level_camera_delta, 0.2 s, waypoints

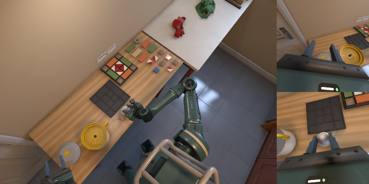R 18 1022 282, -52 76 38, 59 0 81, 37. L -301 808 -29, -48 47 74, 88 23 42, 50. Base. Camera 1144, 9 93 37, 100 -9 0

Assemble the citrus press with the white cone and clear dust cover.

R471470471500482500489 L492555505493496488500 B500500500
